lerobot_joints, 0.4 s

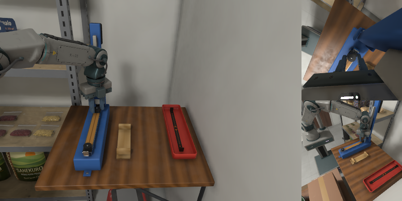R joints -22 47 35 72 -23 68 -69, 518 415 87, -4 4 -100, 82 58 -1, 33. Torso joints 469. Base. Camera 636 -307 575, 12 84 -53, 99 -10 7
{"j1.pos": -21.5, "j2.pos": 47.0, "j3.pos": 35.0, "j4.pos": 72.4, "j5.pos": -23.4, "j6.pos": 67.9, "j7.pos": -69.1, "grip.pos": 30, "t1.pos": 468.9, "forward.pos": 0.0, "left.pos": 0.0, "turn_left.pos": 0.0}

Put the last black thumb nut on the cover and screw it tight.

{"j1.pos": -22.3, "j2.pos": 46.1, "j3.pos": 33.2, "j4.pos": 73.2, "j5.pos": -22.1, "j6.pos": 66.6, "j7.pos": -63.2, "grip.pos": 20, "t1.pos": 468.9, "forward.pos": -0.1, "left.pos": 0.0, "turn_left.pos": 0.0}
